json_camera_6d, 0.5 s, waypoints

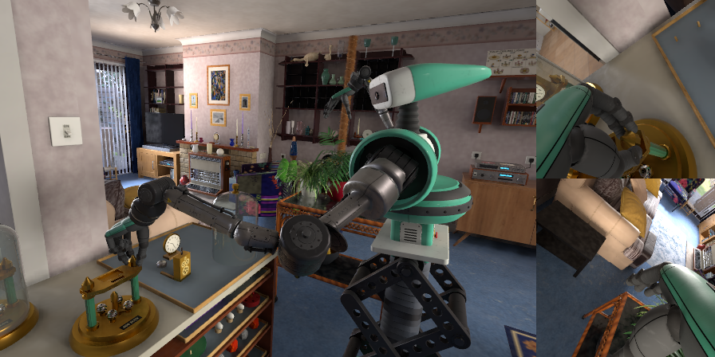R 326 -294 1385, -3 97 23, -85 -14 50, 96, tips 15 -12 123, 21 106 124, 4 106 125, -13 107 122, -28 104 102. L -334 201 733, -3 98 21, 91 12 -39, 14, tips 17 -32 124, 24 -60 125, 6 -61 125, -10 -40 60, -21 -40 54. Base. Camera 1332, 4 -97 -22
{"right": {"position": [0.326, -0.294, 1.385], "rotation": [-0.522, 0.180, -0.834, -0.853, -0.143, 0.503], "gripper": 0.096, "thumb": [0.015, -0.012, 0.123], "index": [0.021, 0.106, 0.124], "middle": [0.004, 0.106, 0.125], "ring": [-0.013, 0.107, 0.122], "little": [-0.028, 0.104, 0.102]}, "left": {"position": [-0.334, 0.201, 0.733], "rotation": [0.405, -0.182, 0.896, 0.914, 0.115, -0.390], "gripper": 0.014, "thumb": [0.017, -0.032, 0.124], "index": [0.024, -0.060, 0.125], "middle": [0.006, -0.061, 0.125], "ring": [-0.010, -0.040, 0.060], "little": [-0.021, -0.040, 0.054]}, "base": [0.000, 0.000, 0.000]}

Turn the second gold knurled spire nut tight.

{"right": {"position": [0.325, -0.293, 1.386], "rotation": [-0.522, 0.181, -0.834, -0.852, -0.142, 0.503], "gripper": 0.096, "thumb": [0.015, -0.012, 0.123], "index": [0.021, 0.106, 0.124], "middle": [0.004, 0.106, 0.125], "ring": [-0.013, 0.107, 0.122], "little": [-0.028, 0.104, 0.102]}, "left": {"position": [-0.334, 0.200, 0.733], "rotation": [0.936, -0.042, 0.349, 0.349, 0.222, -0.910], "gripper": 0.017, "thumb": [0.017, -0.031, 0.124], "index": [0.024, -0.062, 0.125], "middle": [0.006, -0.062, 0.125], "ring": [-0.010, -0.040, 0.060], "little": [-0.021, -0.040, 0.054]}, "base": [0.000, 0.000, 0.000]}
